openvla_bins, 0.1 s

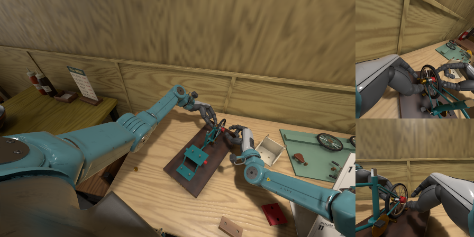R 231 58 658, -42 -18 89, 57 -82 10, 6, tips 15 32 124, 15 62 126, 6 43 74. L 167 21 695, 51 86 -5, -63 34 -70, 13, tips 15 -27 124, 15 -66 125, 7 -44 74. Base. Head 34 46. Camera 580, 0 -70 -71

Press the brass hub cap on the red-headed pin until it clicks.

128 128 128 128 128 128 16 128 128 128 128 128 128 128 128 128 130 130 126 128 128 128 35 128 128 128 128 128 128 128 128 128 128 128 128 128 128
